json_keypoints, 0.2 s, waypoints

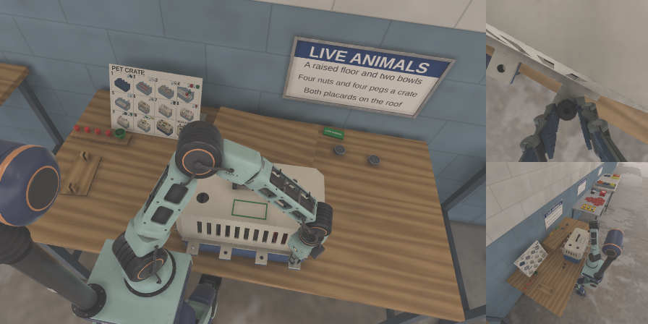R 162 -432 195, 1 0 -100, 72 -69 1, 26. Base. Camera -223 -269 1192, 58 6 -81, 17 -98 5
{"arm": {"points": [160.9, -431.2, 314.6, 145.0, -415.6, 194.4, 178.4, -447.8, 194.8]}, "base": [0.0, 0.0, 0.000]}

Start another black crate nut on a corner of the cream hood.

{"arm": {"points": [161.9, -431.3, 312.2, 149.7, -419.4, 192.0, 175.7, -444.5, 192.3]}}
